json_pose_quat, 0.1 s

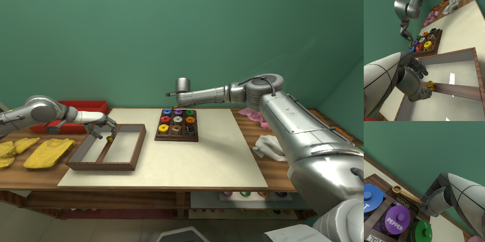R 821 -136 88, 6 -13 -99, 98 -18 9, 0, tips 17 40 134, 17 61 135, 7 49 68, -11 46 60. L 581 284 124, 3 -5 -100, -45 89 -6, 39, tips 14 -24 134, 26 -79 135, 7 -79 136, -11 -43 71. Base. Camera 139 -12 560, 73 -12 -67, -16 -99 0
{"right": {"position": [0.821, -0.136, 0.088], "rotation": [0.071, 0.767, 0.638, -0.017], "gripper": 0.000, "thumb": [0.017, 0.040, 0.134], "index": [0.017, 0.061, 0.135], "middle": [0.007, 0.049, 0.068], "ring": [-0.011, 0.046, 0.060]}, "left": {"position": [0.581, 0.284, 0.124], "rotation": [0.007, -0.231, 0.973, -0.028], "gripper": 0.039, "thumb": [0.014, -0.024, 0.134], "index": [0.026, -0.079, 0.135], "middle": [0.007, -0.079, 0.136], "ring": [-0.011, -0.043, 0.071]}, "base": [0.000, 0.000, 0.000]}

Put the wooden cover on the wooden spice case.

{"right": {"position": [0.821, -0.135, 0.086], "rotation": [0.073, 0.766, 0.638, -0.016], "gripper": 0.001, "thumb": [0.018, 0.056, 0.128], "index": [0.020, 0.046, 0.129], "middle": [0.007, 0.048, 0.068]}, "left": {"thumb": [0.014, -0.023, 0.134], "index": [0.026, -0.078, 0.135], "middle": [0.007, -0.079, 0.135]}}
